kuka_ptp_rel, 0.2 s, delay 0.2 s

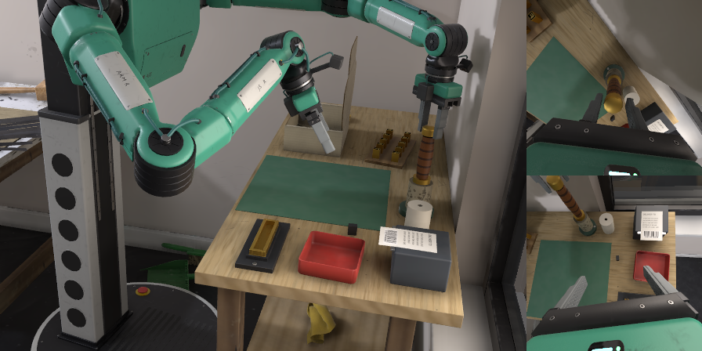R joints 58 31 -63 120 45 -94 -128, 557 -61 234, 46 19 -87, 37 -93 0, 106. L joints 90 18 -97 59 94 -84 -93, 755 135 219, -1 -1 -100, 74 -68 0, 43. Torso joints 713. Base. Camera 867 -1295 716, -31 85 -42, 93 36 4

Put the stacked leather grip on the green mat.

L: GRIP(24.3)
